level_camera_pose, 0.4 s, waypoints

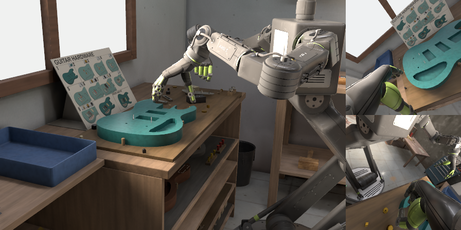R 144 346 1634, 0 100 0, 23 0 -97, 19, tips 16 23 106, 17 70 107, 7 43 74, -10 41 66, -21 39 60. L 11 312 1213, 0 100 0, 96 0 -28, 96, tips 15 12 123, 21 -106 124, 4 -106 125, -13 -107 122, -28 -104 102. Base. Camera 496, 0 29 96, 100 -1 0
R536586659500600500523500403019t500500500i500500500m500500500r500500500l500500500 L503578553500600500596500472096t500500500i500500500m500500500r500500500l500500500 B500500500

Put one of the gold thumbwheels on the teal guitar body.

R536622659501600500539500408018
